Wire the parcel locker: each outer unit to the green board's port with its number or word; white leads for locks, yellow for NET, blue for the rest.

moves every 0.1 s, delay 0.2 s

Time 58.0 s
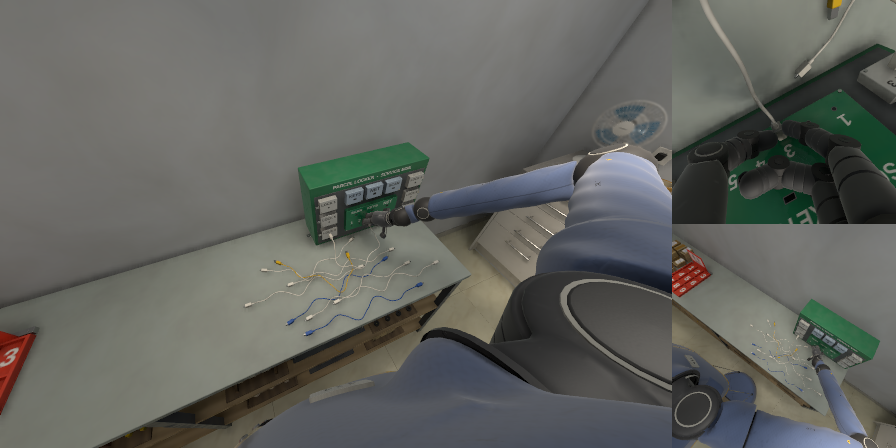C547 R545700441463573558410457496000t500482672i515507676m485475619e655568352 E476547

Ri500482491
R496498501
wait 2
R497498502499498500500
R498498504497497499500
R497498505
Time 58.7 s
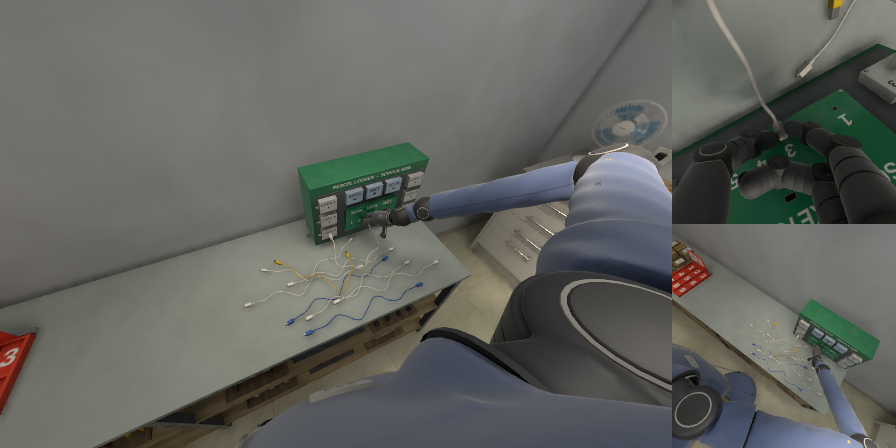C547 R546700441463573557410457496000t500483672i515508676m485475619e655568352 E476547

R496499506499498500500
R496500505
R496499506
R495500506
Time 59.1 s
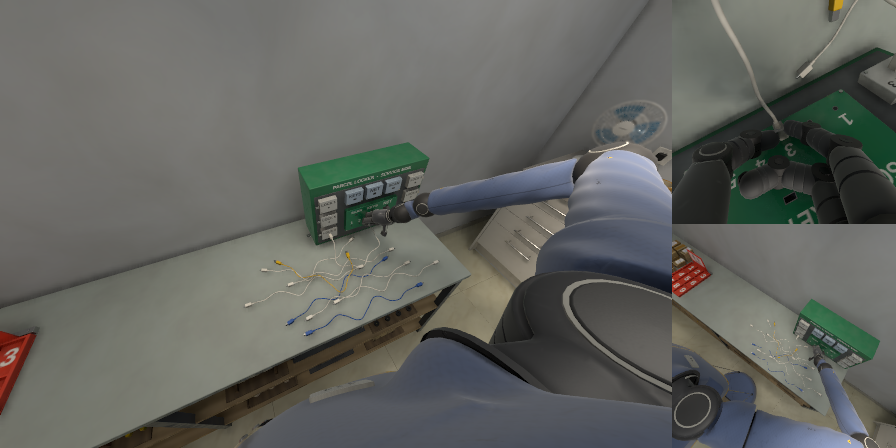C546 R546700442462575554409458494000t500483672i515508676m485475619e654567353 E476547

R495500507
hold
hold
hold
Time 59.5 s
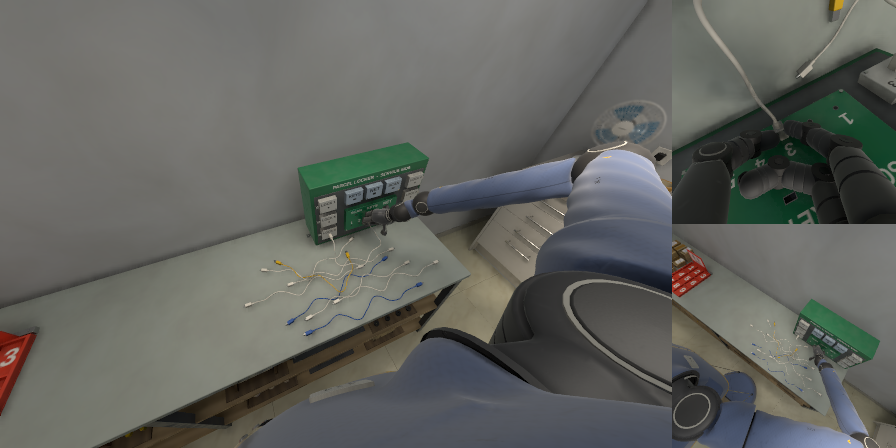C546 R545700443461575553409458494000t500483671i515508675m485475619e654567354 E476547

hold
hold
hold
hold
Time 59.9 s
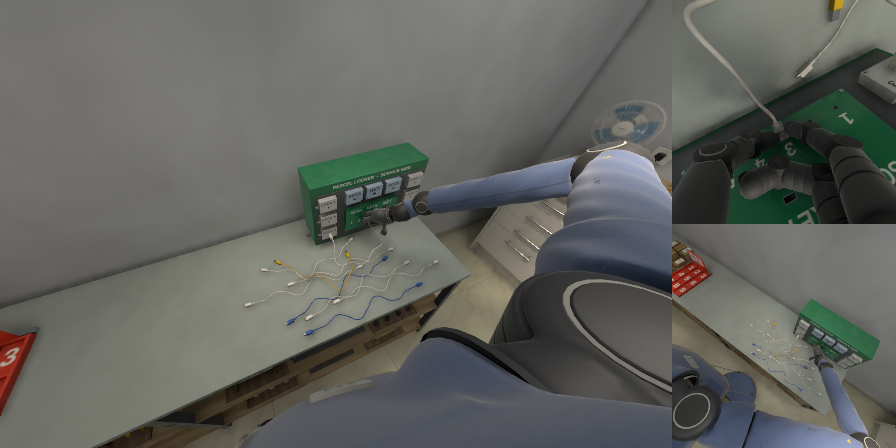C546 R545700443461575553409458494000t500483671i515508675m485475619e654567354 E476547

hold
hold
hold
hold
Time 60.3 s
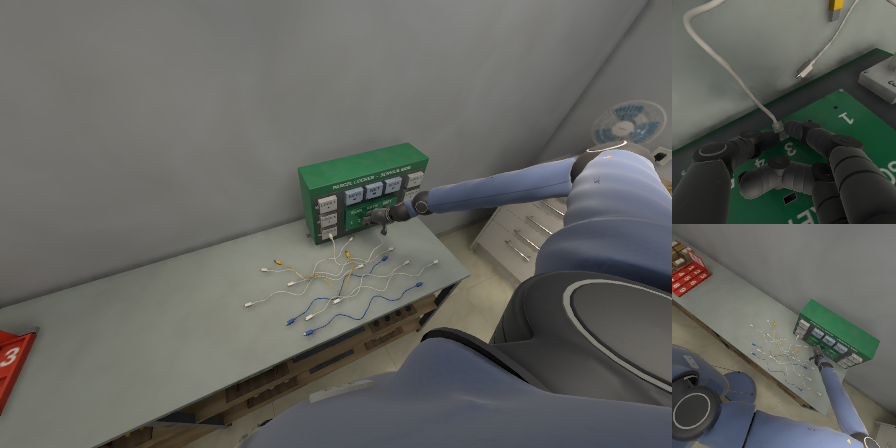C546 R545700443461575553409458494000t500483671i515508675m485475619e654567354 E476547

R496500504
R497499502
R498499500e500497501
R499499499e499499501
R499499499
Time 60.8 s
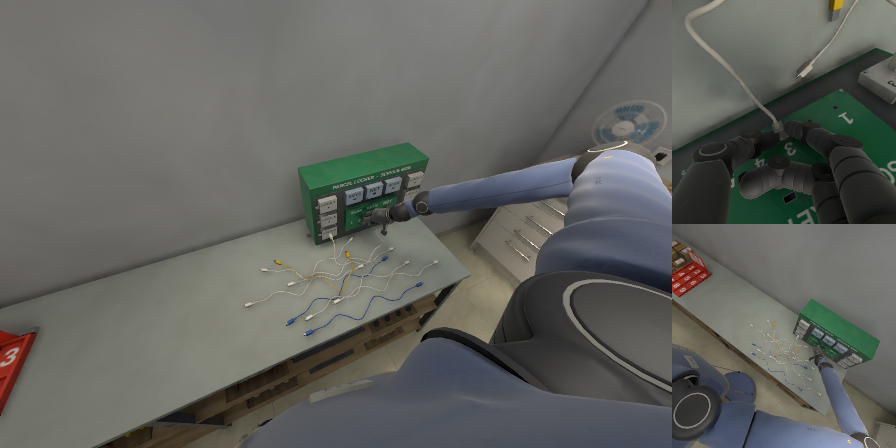C546 R545700443461575553409458494000t500483672i515508675m485475619e654567354 E476547

hold
hold
Rt500494500i500506502
Rt500484500i500510504
Rt500487498i500513505
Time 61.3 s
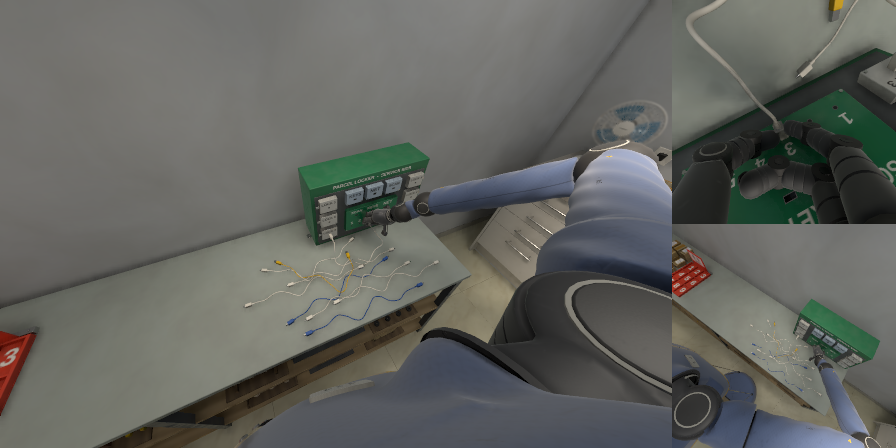C547 R546700442461575554410458494000t500483672i515508676m485475619e654566353 E476547

Rt500487498i500508503
Rt500497498i500499500
Rt500501500i500493498
Rt500504500
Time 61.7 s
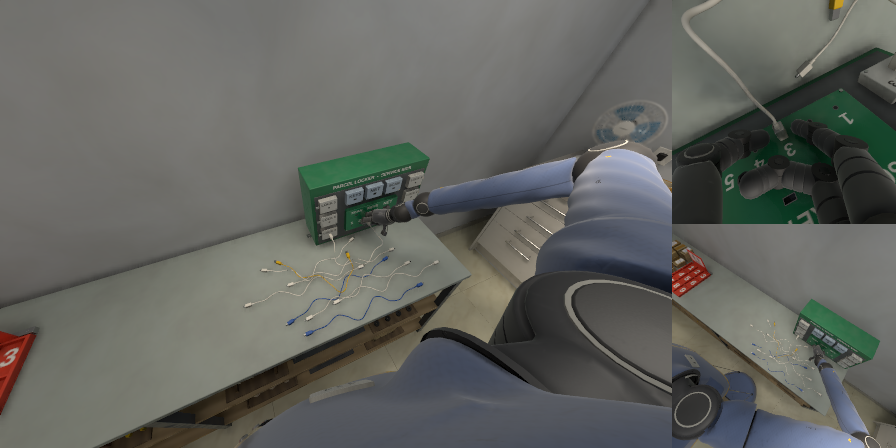C547 R546700442461575554410458494006t500468670i515519680m485475619e655566353 E476547

hold
Rt500502500
hold
hold
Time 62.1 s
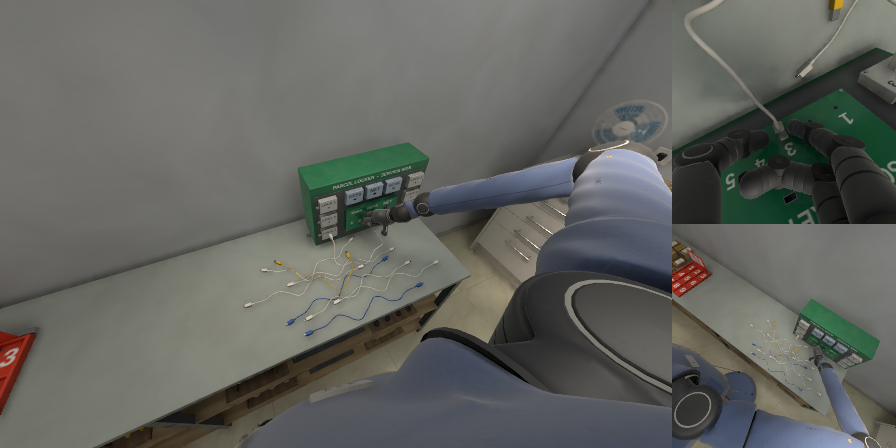C547 R546700442461575554410458494000t500471670i515512678m485475619e654566353 E476547

R501494495
R504488490
R507480484
R509475478500499500500
R505471471500497500500
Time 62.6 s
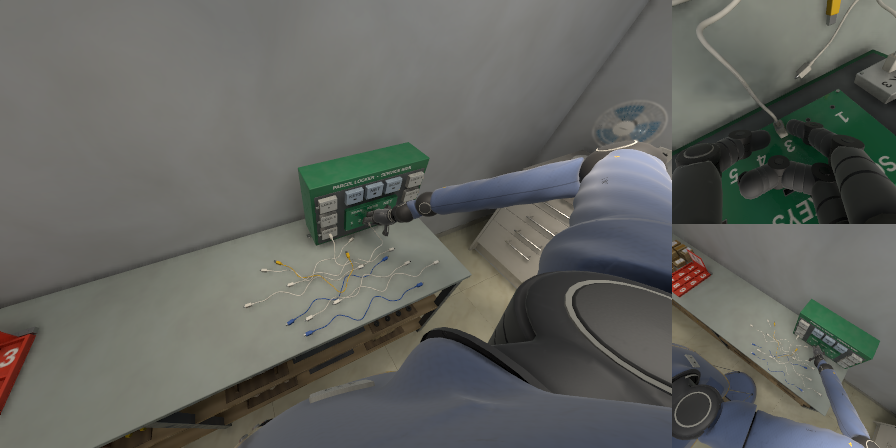C547 R548696438461575554410458494000t500472670i515512678m485475619e658565349 E476547

R499472467500495499500
R487477467501494499500
R476484468501492500500
R464491470501491500500e495499507
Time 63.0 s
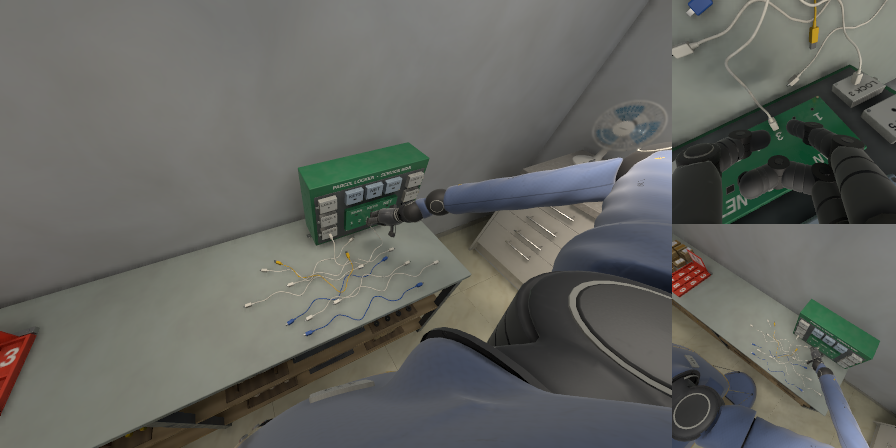C547 R547686426459575552410459488000t500472670i515512678m485475619e666561341 E476547

R456496472501491499500
R451498475501491499500
R452501475500490500500
R452501476501490500500e478508523
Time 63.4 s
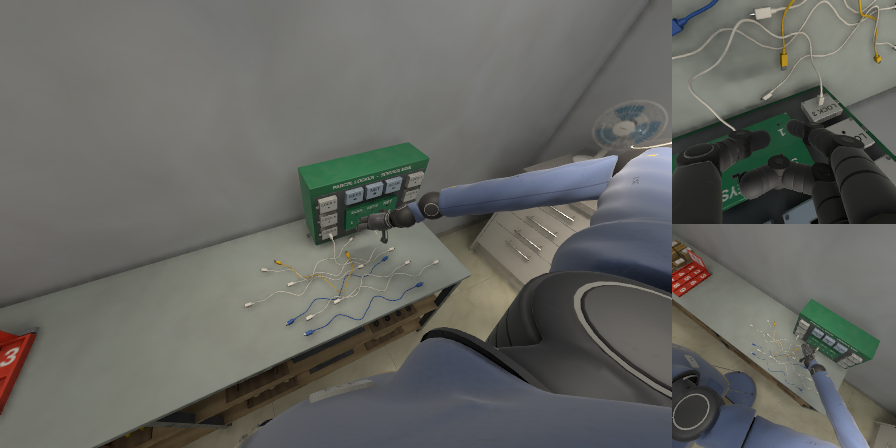C547 R530683415453574548412460476000t500472670i515512678m485475619e661562347 E476547

R452501477501490500500e475507525
R450501477501490500500e472506527
R451501477501491499500
R451502478501491499500
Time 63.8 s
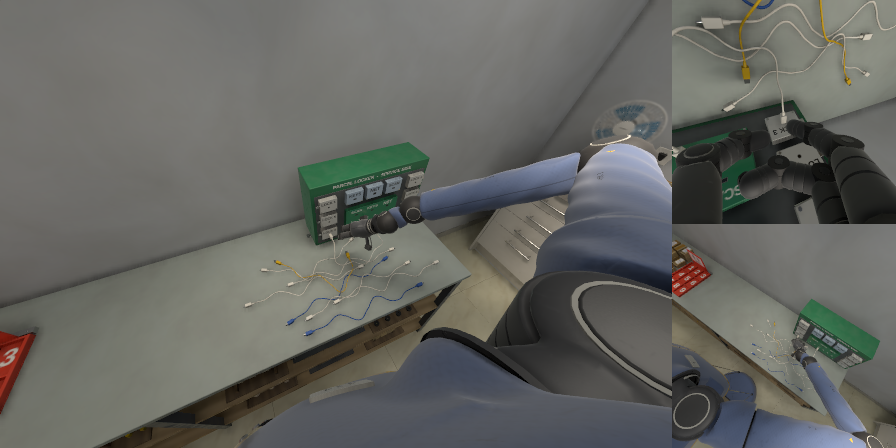C547 R509685405447574541416460463000t500472670i515512678m485475619e650565358 E476547

R451503478501491500500
R450503479501490500500e465509525
R450503479501490500500e463508525
R450505481501491499500e460509525
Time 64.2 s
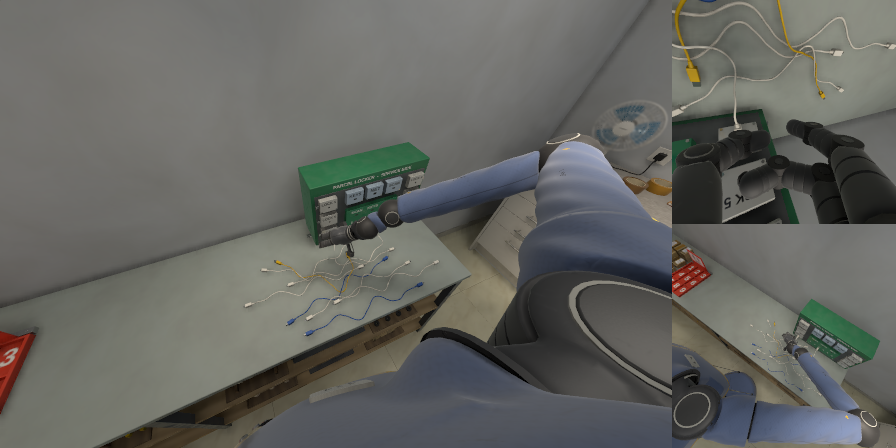C547 R492686397443574536420462453000t500472670i515512678m485475619e640568366 E476547

R450508483501491499500e459512523
R450510485501490500500e457512521
R451513488501491500500e456513519
R453518493501492500500e455515517
